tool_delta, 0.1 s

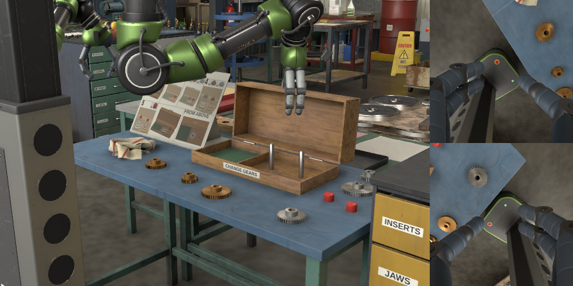R 171 280 1234, 0 100 0, 2 0 -100, 40, tips 0 -29 146, 12 28 147, -12 28 147. L -356 280 1696, 0 100 0, 99 0 11, 40, tips 0 29 146, 12 -28 146, -12 -28 146. Base. Camera 600, 0 29 96, 100 1 0

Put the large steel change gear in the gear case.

R498503499500500500501t500500500i500500500m500500500 L497498499500500500500t500500500i500500501m500500501 B521503494
